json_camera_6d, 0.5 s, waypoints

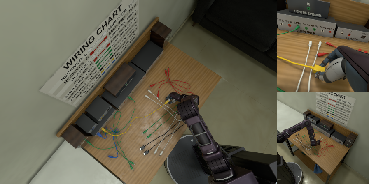R 209 67 1219, -40 50 77, -58 -79 20, 5, tips 13 27 105, 13 52 106, 5 37 56, -8 34 49, -18 34 45. Base. Camera 1240, 0 -24 -97
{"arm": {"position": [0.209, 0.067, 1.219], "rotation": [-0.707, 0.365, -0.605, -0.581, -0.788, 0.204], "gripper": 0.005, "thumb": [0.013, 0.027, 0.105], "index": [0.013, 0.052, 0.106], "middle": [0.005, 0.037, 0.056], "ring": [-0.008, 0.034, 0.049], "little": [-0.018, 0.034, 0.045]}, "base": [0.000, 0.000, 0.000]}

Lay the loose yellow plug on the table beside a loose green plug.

{"arm": {"position": [0.208, 0.065, 1.207], "rotation": [-0.707, 0.365, -0.605, -0.581, -0.788, 0.204], "gripper": 0.000, "thumb": [0.014, 0.035, 0.102], "index": [0.014, 0.043, 0.103], "middle": [0.005, 0.037, 0.056], "ring": [-0.008, 0.034, 0.049], "little": [-0.018, 0.034, 0.045]}, "base": [0.000, 0.000, 0.000]}
